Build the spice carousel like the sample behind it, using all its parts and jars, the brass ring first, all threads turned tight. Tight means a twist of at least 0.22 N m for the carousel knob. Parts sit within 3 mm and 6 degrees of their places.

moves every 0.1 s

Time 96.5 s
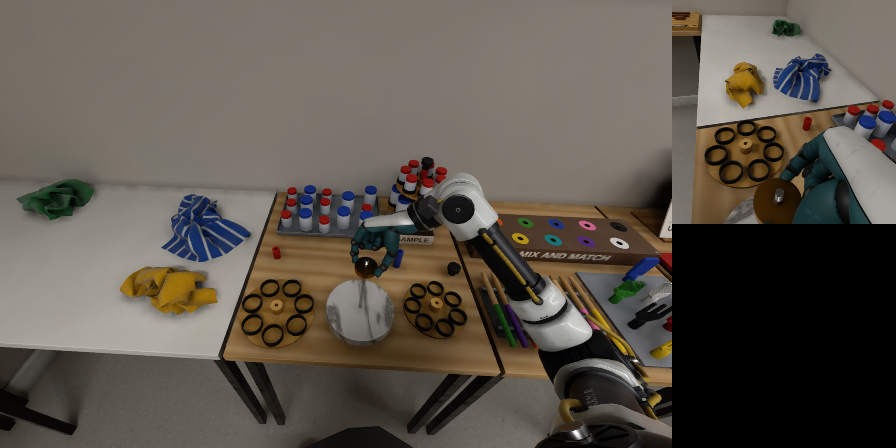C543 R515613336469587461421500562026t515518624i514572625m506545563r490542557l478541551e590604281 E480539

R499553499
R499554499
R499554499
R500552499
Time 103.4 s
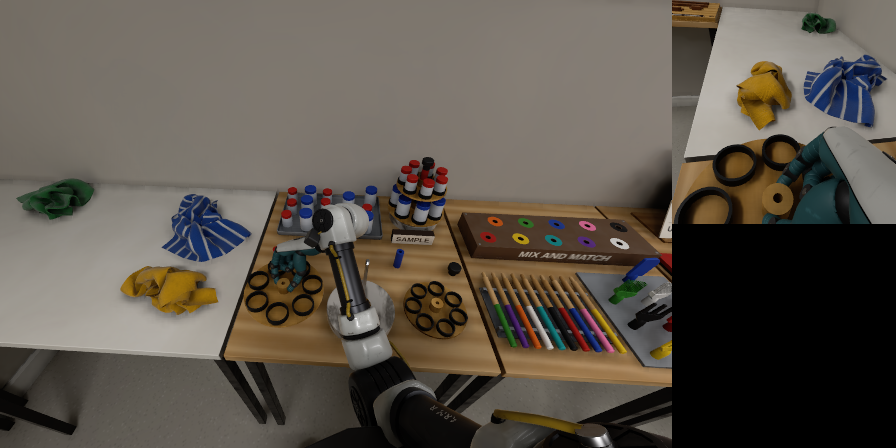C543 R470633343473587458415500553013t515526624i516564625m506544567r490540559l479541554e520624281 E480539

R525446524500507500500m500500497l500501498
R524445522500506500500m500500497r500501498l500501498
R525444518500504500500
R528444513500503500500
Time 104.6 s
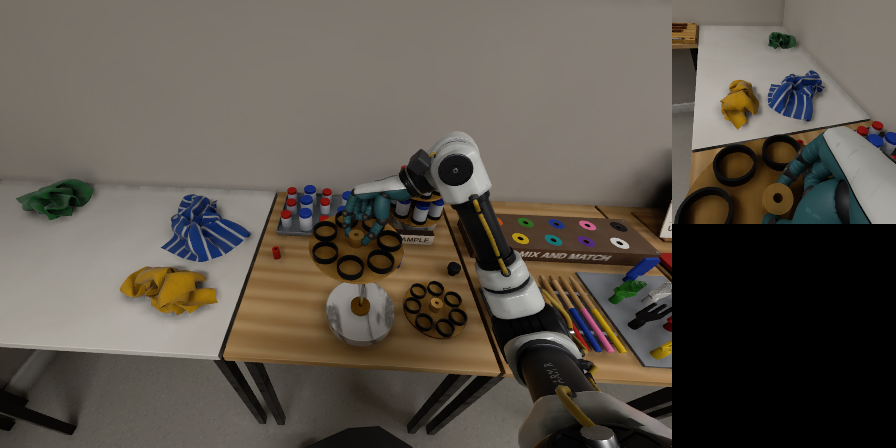C543 R511596340469587461422500562014t515526624i516564625m506545563r490543555l478542551e580603292 E480539

R516510483
hold
hold
hold
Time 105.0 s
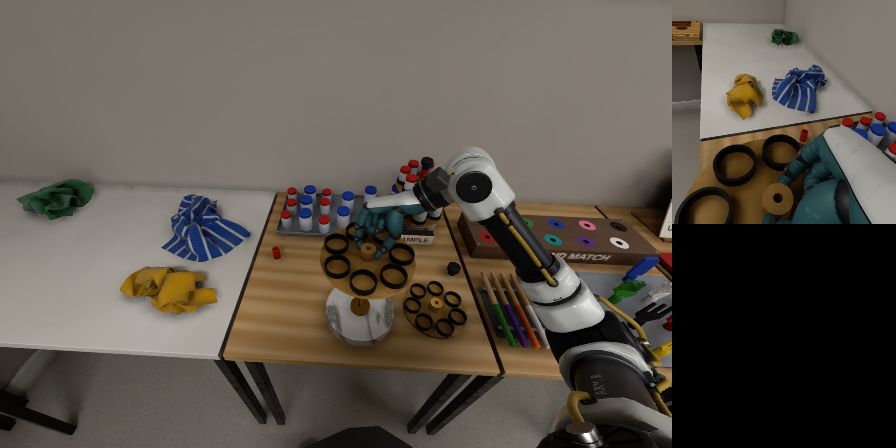C543 R515599336469587461422500562014t515526624i516564625m506545563r490543555l478542551e592597286 E480539

hold
hold
R500499499
R500500499
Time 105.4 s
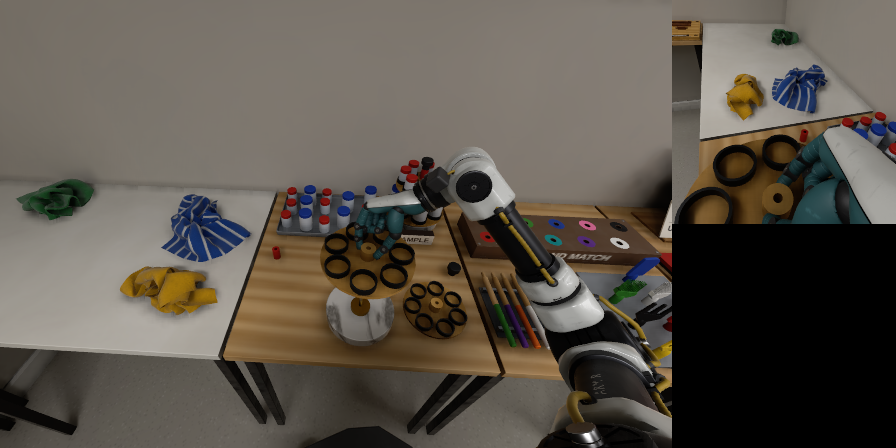C543 R515599336469587461422500562014t515526624i516564625m506545563r490543555l478542551e592597286 E480539

R500501499
R500502499
R500504499
R499506499
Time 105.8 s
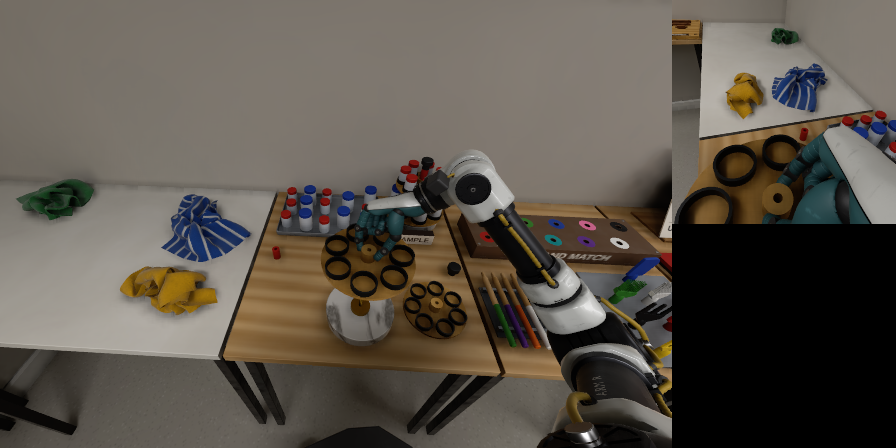C543 R515600336469587461422500562014t515526624i516564625m506545563r490543555l478542551e592598285 E480539

R499504499
hold
hold
hold
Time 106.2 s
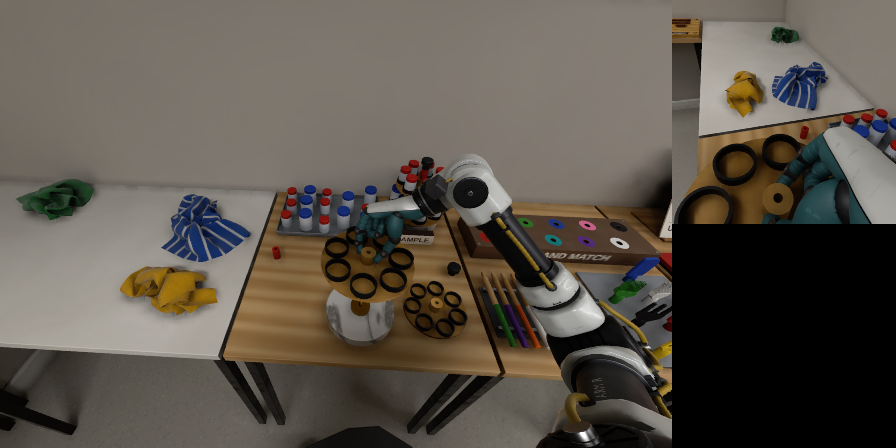C543 R515602336469587461422500562014t515526624i516564625m506545563r490543555l478542551e592598284 E480539

R499515499500498500500
R499532499500496500500
R498547499500494500500
R498550499500494499500
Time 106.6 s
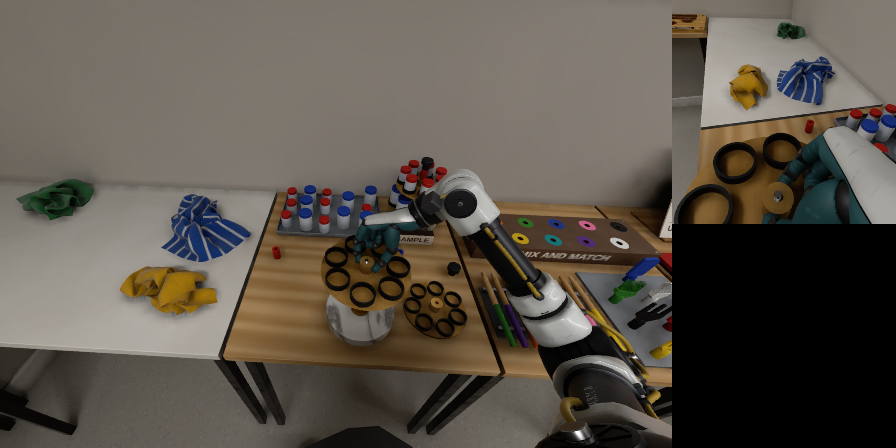C543 R515612336470586459419500559014t515526624i516565625m506545563r490543555l478542551e589604281 E480539

R499551500500494499500
R499551500500494500500
R499548499501494500500
R499545499501494500500
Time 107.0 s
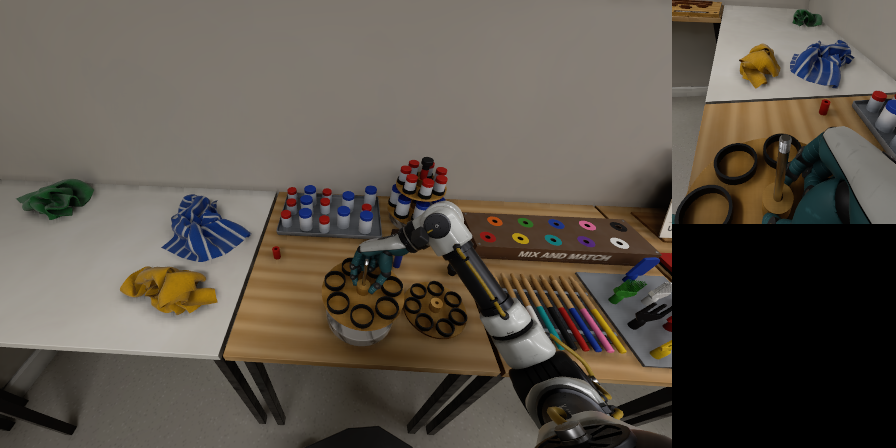C543 R515632336474586457415500552014t515526624i516565625m506545563r490543555l478542551e580615276 E480539

R499534499
R499523499500498500500t500505499i501494499
R499511499t500502500i500498500
Rt500499500i500501500
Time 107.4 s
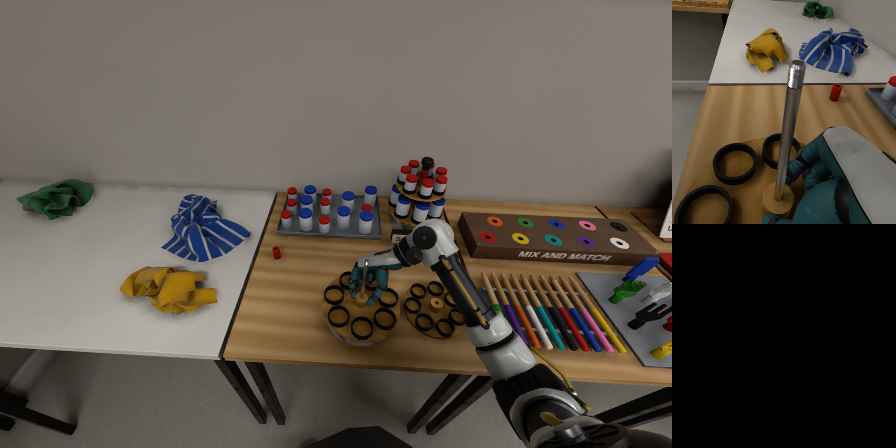C543 R515643336475586456413500549014t515526624i516565625m506545563r490543555l478542551e575619274 E480539

Rt500497500i500503500
Rt500497500i500503500
hold
Ri500503500m500499505r500499502l500500502
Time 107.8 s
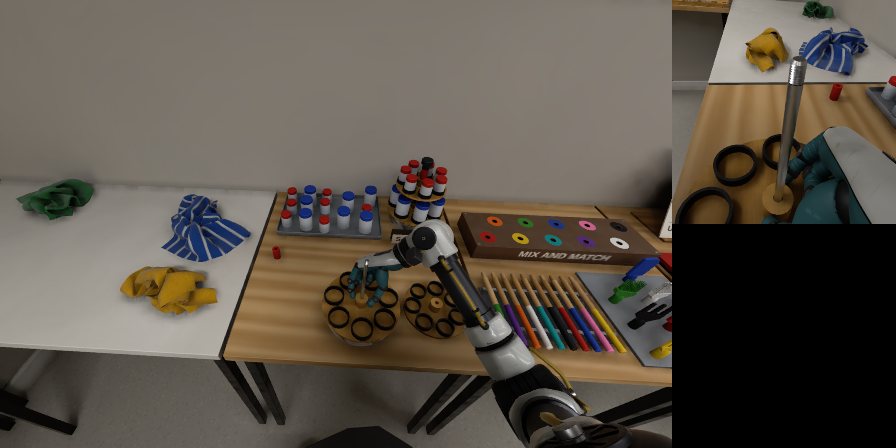C543 R515643336475586456413500549019t515522624i515568625m506545563r490543556l478542551e575620274 E480539

Ri500503500m500498507r500498506l501498505
Rt500499500m500499508r500499504l501496505
Ri499502500m500500506r500499506l501498504
Rm500501504r500499505l500500503
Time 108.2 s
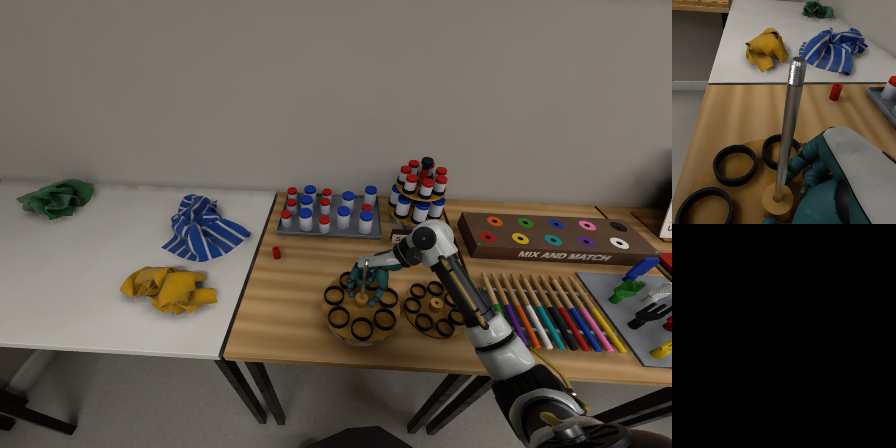C543 R515643336475586456413500549021t515522624i515572625m507543572r490541562l479539557e575619274 E480539

Ri500501500m500500502l500500503
Rm500500502r500500502
Rr500500501
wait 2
R501486506502502498500
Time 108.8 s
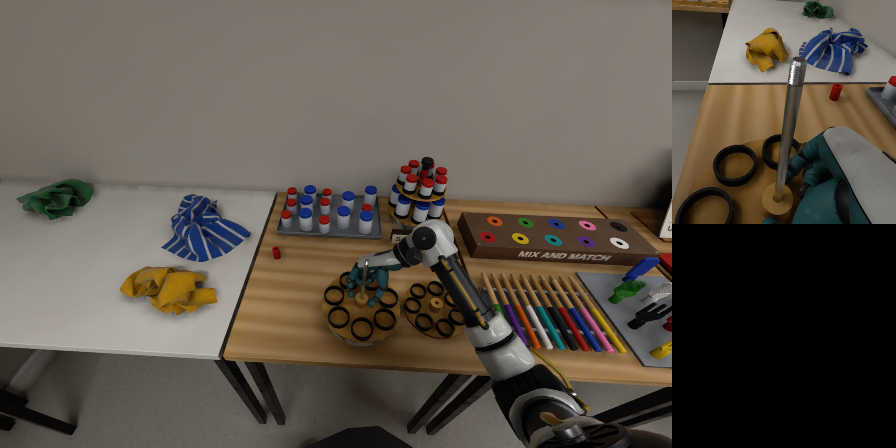C543 R515643336475586456413500549021t515522624i515573625m507543574r490540566l478539559e575619274 E480539

R503474514504505497500t501493500i500506500
R505466529507509496500t501492500i500508500
R507469540508511495500t500493500
R507478550510513493500
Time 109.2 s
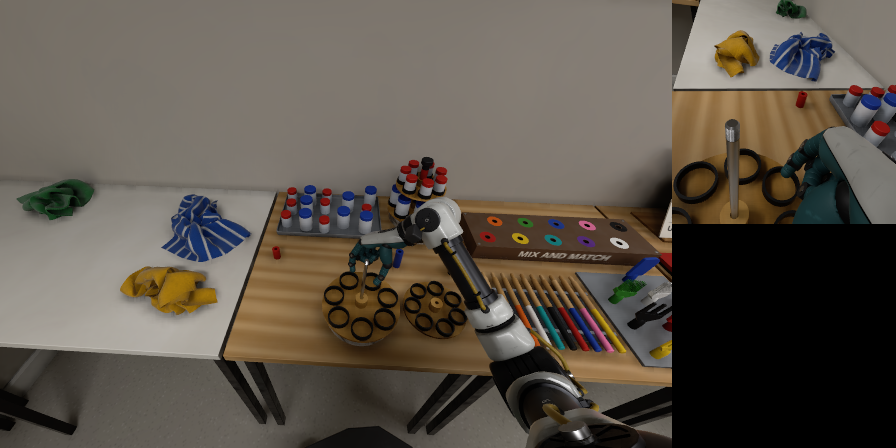C543 R517633347476591465418500557032t515515624i515580625m507543574r490540566l478539559e575616280 E480539

R505488554510515492500
R504497556511516491500
R504501555510515490500
R504502556510515489500
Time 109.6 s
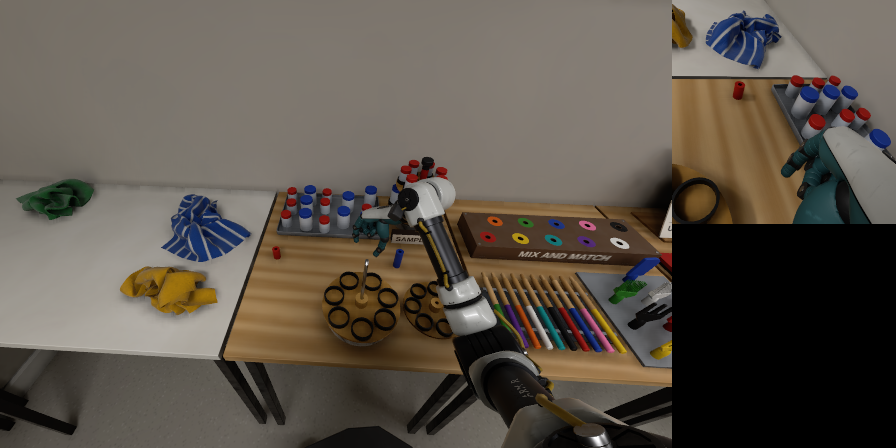C543 R520631368481596481431500572033t515513624i515580625m507543574r490540566l478539559e562616289 E480539

R503501556509515489500
R503500557509515489500
R503499557508514489500
R503499557507512490500
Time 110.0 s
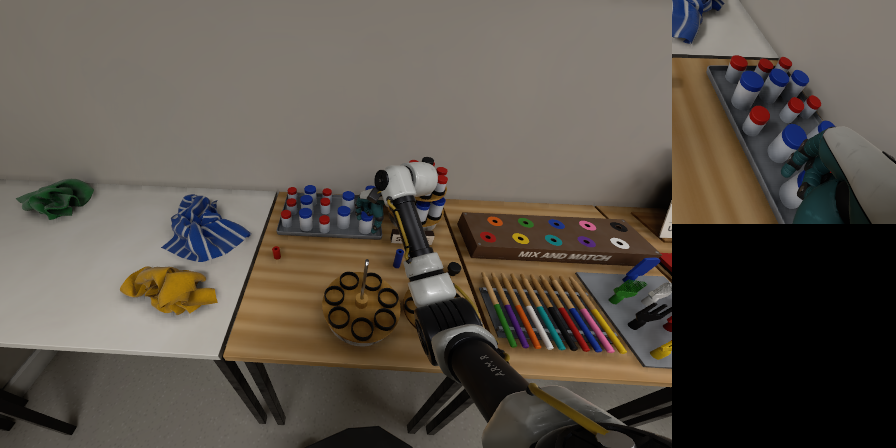C543 R522631393493600495447501585033t515513624i515580625m507543574r490540566l478539559e546611300 E480539

R503500555506510492500
R504500547505507494500
R504500535503505496500
R502499519
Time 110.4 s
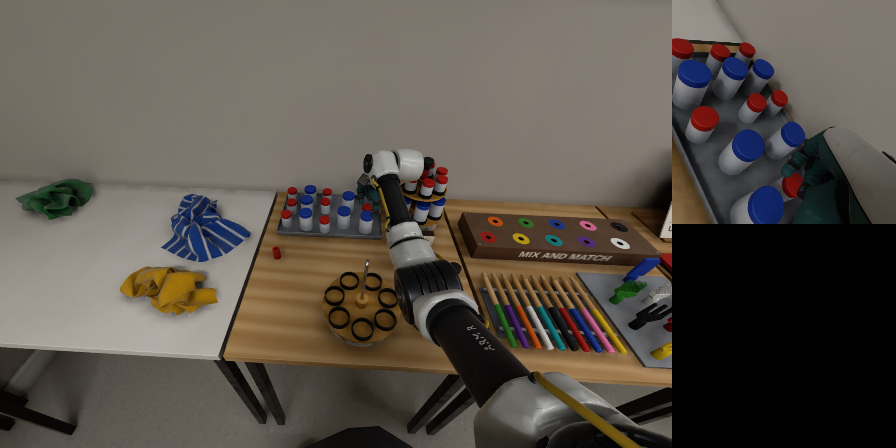C543 R524632410499600499455500589033t515513624i515580625m507543574r490540566l478539559e537598310 E480539

hold
R500499500501500499500
hold
hold
hold
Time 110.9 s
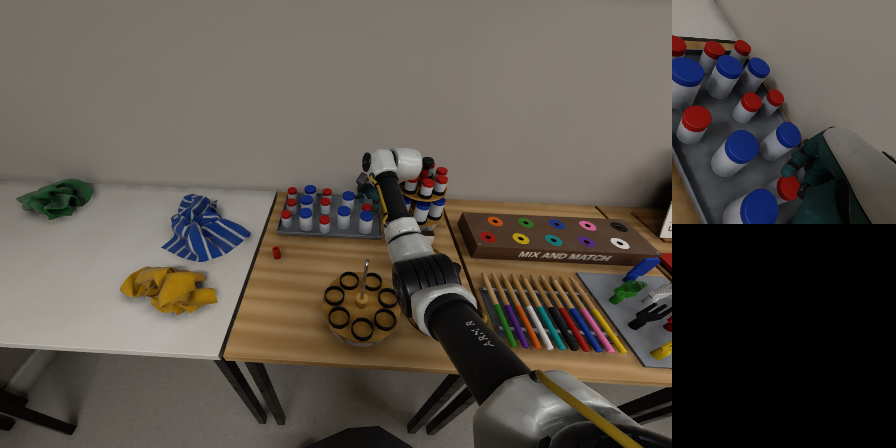C543 R524632411500600500455500589033t515513624i515580625m507543574r490540566l478539559e536595312 E480539

R499507498
R499515497t500506500i500495500
R499520497
R499518498i500495500
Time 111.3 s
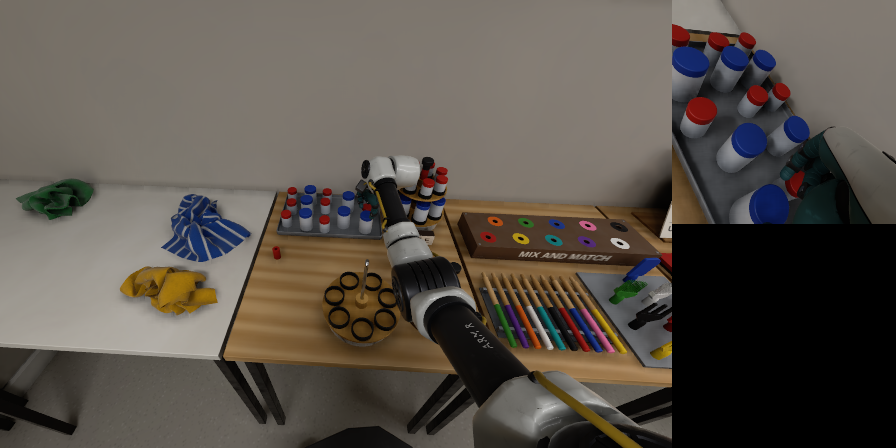C543 R524638411500600500455500589027t515518624i515576625m507543574r490540566l478539559e536596311 E480539

R499513498t500504500i500495500
R499507498t500499500i500495500
R500502498t500498500i500495500
Rt500501500i500499500
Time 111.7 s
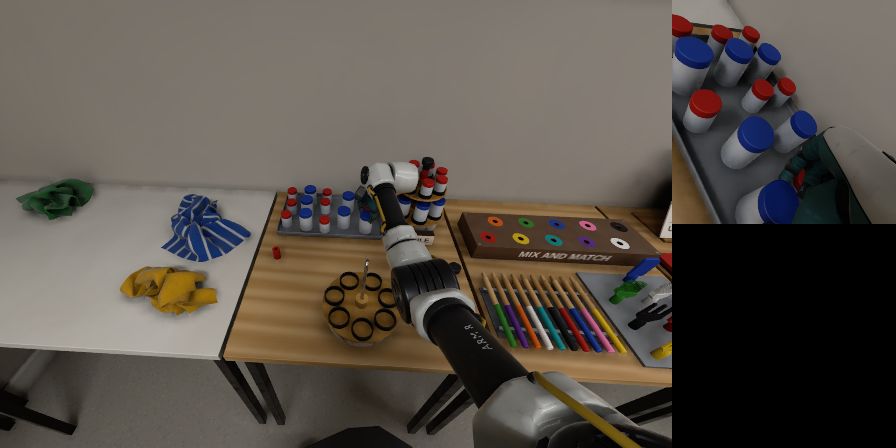C543 R524641411500600500455500589025t515518624i515572626m507543574r490540566l478539559e535597310 E480539

Rt500506500i500495499m500500498r500500499l501500499
Ri500496499m500500497r500500497l501500497
Ri500494499m500500497
R499495499t500506499m500500497r500500497l500500497
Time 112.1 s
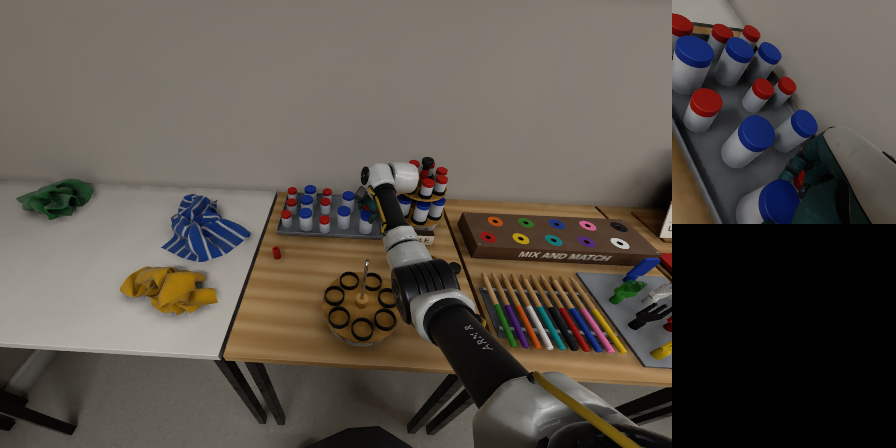C543 R524641411500600500455500589023t515519625i515571625m507543571r490540563l479539557e536597310 E480539

R500482497500497500500i501494499m500500497r500500497l500501498
R500466493500493500500m500500497
R502452482501488500500t500507499i501493499m500500497r500501498l500501498
R503450469501485500500t500508499i501492499m500500497r500501498
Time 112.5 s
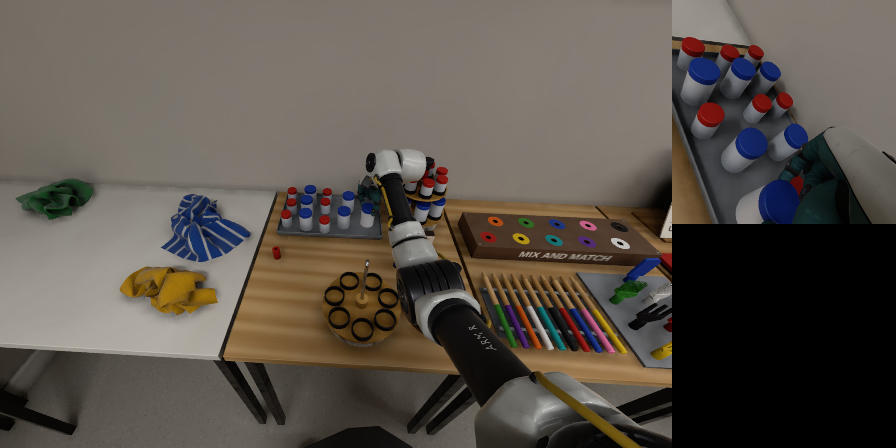C543 R525629407500600501446500584023t515519624i515571625m507543567r490541560l478540554e538597310 E480539

R504455457500482500500t501509499i501491498m500500497r500501498l500501498
R505462450499480500500t501510499i501490498r500501498l500501498
R506468445499479500500t501511498i501489497m500501498r500501498
R506471442499479500500t500512498m500501498r500501498l500501498
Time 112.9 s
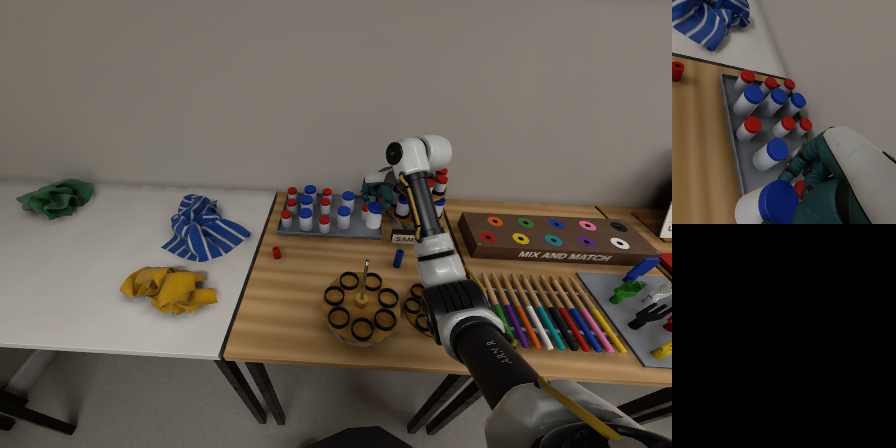C543 R527616389500600501427500568022t515520625i515570625m507544564r490542557l478541552e549604305 E480539

R506473442499479500500
R506473442499479500500t501512498m500501499
R505474442499478501500
R504475442499479501500
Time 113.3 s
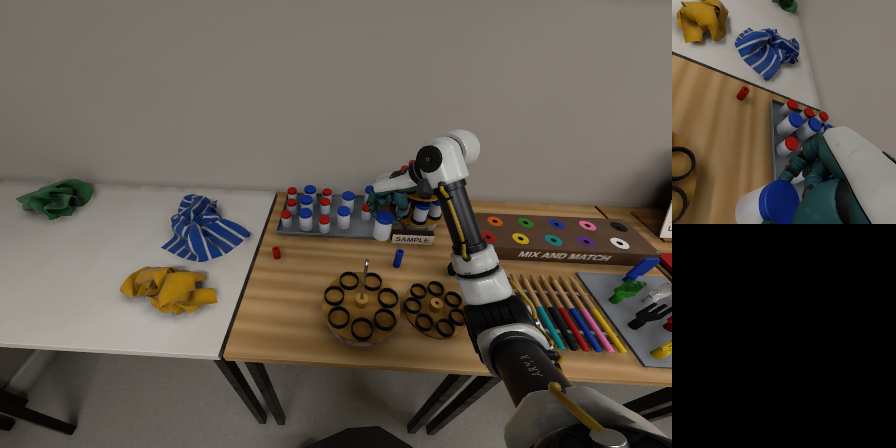C543 R528608371500600501413500549023t515520625i515570625m507545563r490542556l478542551e566606298 E480539

R503476441499479501500
R501479440499479500500
R498483438499479500500
R495488437498479500500
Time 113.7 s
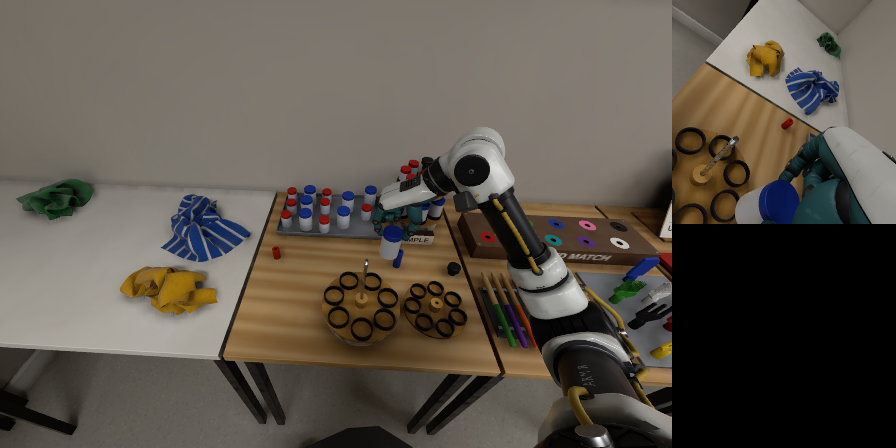C543 R529600346501600502402500521023t515520625i515570625m507545563r490542556l478542551e587598290 E480539

R490496438498479501500
R484506441498479501500
R479520447499480501500
R475531456499482501500
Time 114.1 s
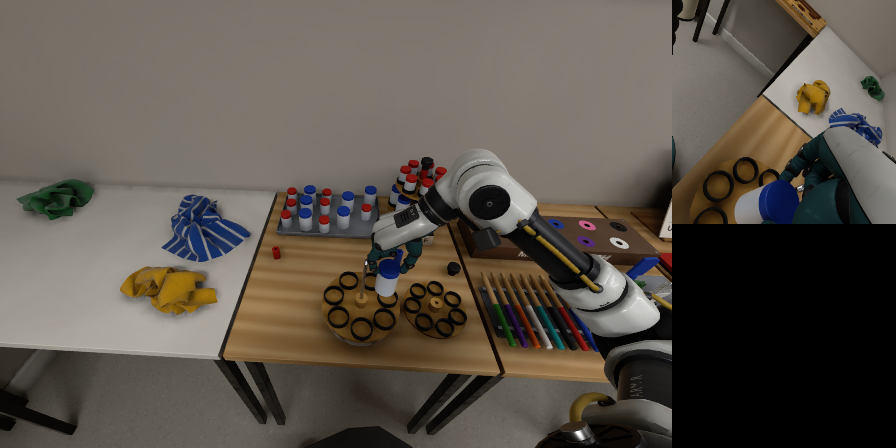C543 R523605325501600501400501494023t515520625i515570625m507545563r490542556l478542551e601587282 E480539

R474542470499486501500
R475547482499489500500
R479545492499493500500
R484535498500495500500
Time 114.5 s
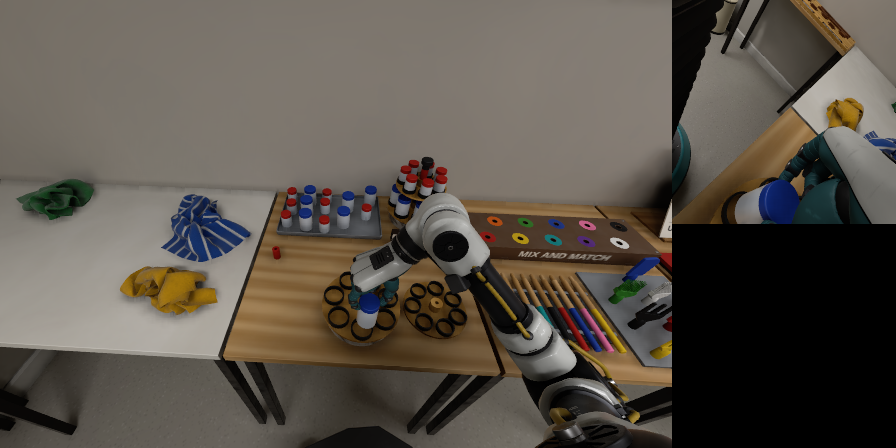C543 R515622319500600500402499481023t515520625i515570625m507545563r490542556l478542551e585612276 E480539

R492520500
hold
hold
R499498499
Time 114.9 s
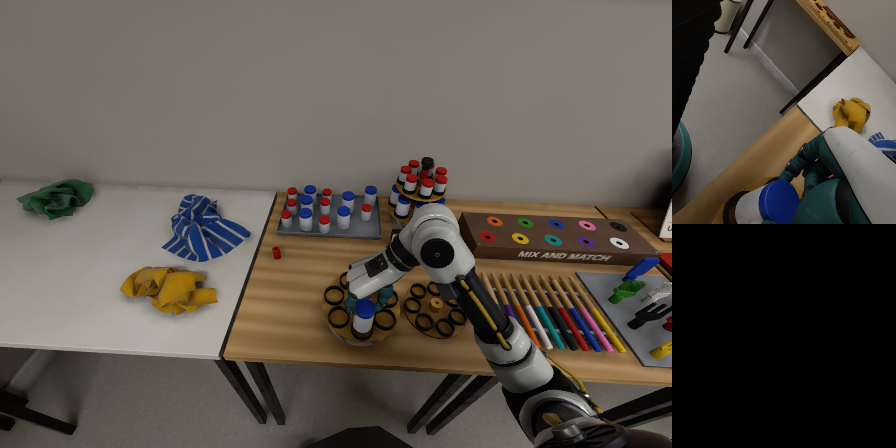C543 R514625319500600500402500480023t515520625i515570625m507545563r490542556l478542551e578618273 E480539

hold
hold
R498499498501500499500
R499500497
